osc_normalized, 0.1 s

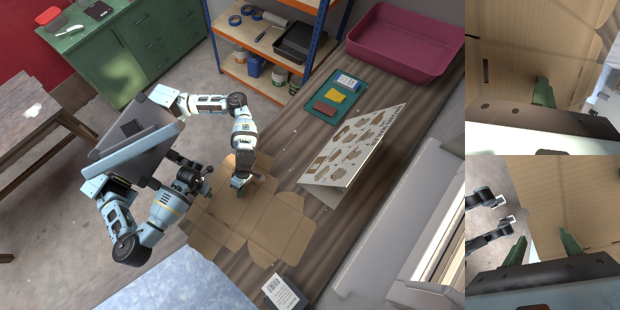R 438 -55 844, 5 0 -100, 99 -11 5, 65. L 594 6 836, 8 -54 -84, -14 -84 53, 0. Base. Camera 786 -182 1841, -28 32 -91, 88 45 -12

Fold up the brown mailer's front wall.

[-0.004, -0.003, -0.008, -0.001, -0.026, 0.000, -0.19, 0.000, 0.000, 0.000, 0.000, 0.000, 0.000, 1.00, 0.000, 0.000, 0.000]
